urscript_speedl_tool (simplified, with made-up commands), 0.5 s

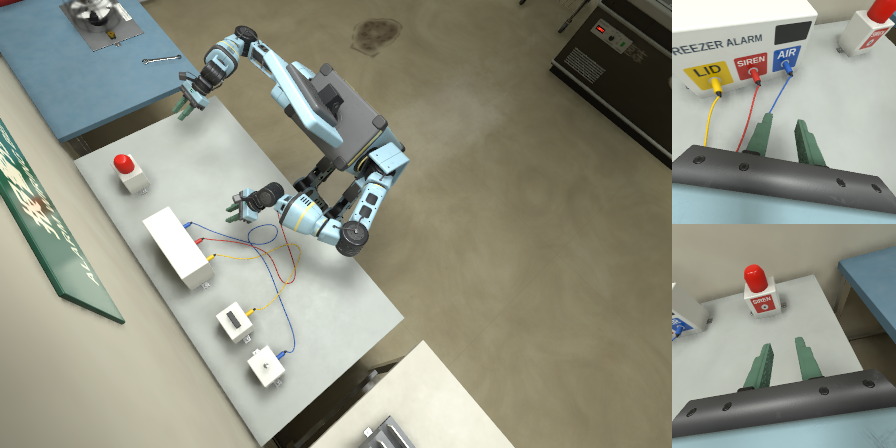R -454 1192 993, -64 57 -52, -63 -1 78, 32. L -220 1246 597, -72 69 -8, -9 2 100, 32. Base. Camera 2186, 12 90 42, 99 -13 0

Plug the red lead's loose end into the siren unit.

right: speedl(in_tool([0.000, 0.000, 0.000, 0.00, 0.00, 0.00]), a=5)
right: rq_move(182)
left: speedl(in_tool([-0.078, 0.052, -0.072, -0.54, 0.01, 0.49]), a=5)
left: rq_move(180)
set_base([0.000, 0.000, 0.000])
